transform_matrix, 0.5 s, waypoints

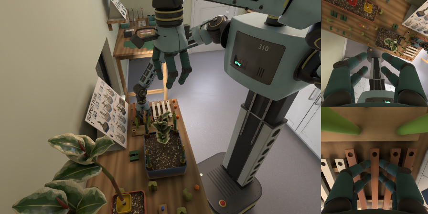R 433 -441 24, 0 0 -100, 94 -35 0, 12, tips 18 -13 130, 19 15 131, -19 14 131, -19 -13 131. L 484 39 595, 0 0 -100, 0 -100 0, 30, tips 19 23 131, 19 -23 131, -19 -23 131, -19 23 131. Base. Camera 676 389 834, -31 -69 -65, -89 45 -6
right matrix: 0.346 0.938 0.000 0.433 0.938 -0.346 -0.005 -0.441 -0.005 0.001 -1.000 0.024; gripper: 0.012; thumb: 0.018 -0.013 0.130; index: 0.019 0.015 0.131; middle: -0.019 0.014 0.131; ring: -0.019 -0.013 0.131
left matrix: 1.000 0.000 -0.002 0.484 0.000 -1.000 0.002 0.039 -0.002 -0.002 -1.000 0.595; gripper: 0.030; thumb: 0.019 0.023 0.131; index: 0.019 -0.023 0.131; middle: -0.019 -0.023 0.131; ring: -0.019 0.023 0.131
base: 0.000 0.000 0.000

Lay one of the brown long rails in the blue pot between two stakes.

right matrix: 0.459 0.888 -0.001 0.439 0.888 -0.459 -0.004 -0.441 -0.004 0.001 -1.000 0.070; gripper: 0.000; thumb: 0.018 0.005 0.120; index: 0.019 -0.016 0.113; middle: -0.019 -0.016 0.113; ring: -0.019 0.016 0.113
left matrix: 1.000 0.000 -0.001 0.484 0.000 -1.000 0.002 0.039 -0.001 -0.002 -1.000 0.595; thumb: 0.019 0.023 0.130; index: 0.019 -0.023 0.132; middle: -0.019 -0.023 0.132
